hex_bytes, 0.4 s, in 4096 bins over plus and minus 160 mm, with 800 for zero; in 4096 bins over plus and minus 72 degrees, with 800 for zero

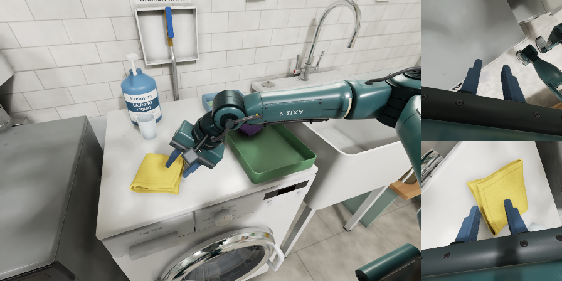R -81 367 346, -55 83 8, -82 -56 14, 40. L -430 286 147, 8 99 15, 88 0 -48, 32. Base. Head -20 39. Camera 1280, 0 63 78, 100 0 0

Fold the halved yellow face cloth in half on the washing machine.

79091F791913652B1A2AF800800800800800800B4E800800800800800
